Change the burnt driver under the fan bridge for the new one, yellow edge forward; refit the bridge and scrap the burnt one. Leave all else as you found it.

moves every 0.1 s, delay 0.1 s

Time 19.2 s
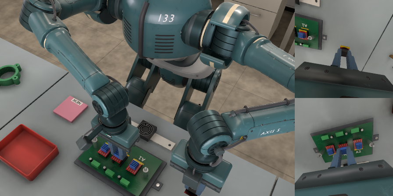C548 R480672352500600500416500555017e432600409 L524660322499600500584500445017e593613348

R500508500
R500508500
R500507500
R500509500
R500512500
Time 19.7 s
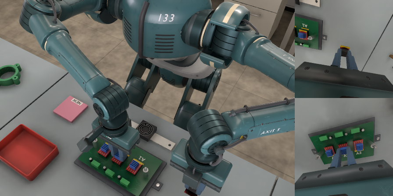C548 R480675352500600500416500555017e432601409 L524659322499600500584500445017e593613348

R500514500
R500514500
hold
hold
R500509500
R500505500
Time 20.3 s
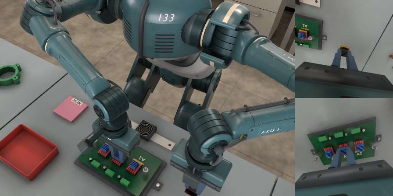C548 R480676352500600500416500555017e432602408 L524659322499600500584500445017e593613348

R500501500
R500498500
R500497500
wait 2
R500499500
R500501500500500500510
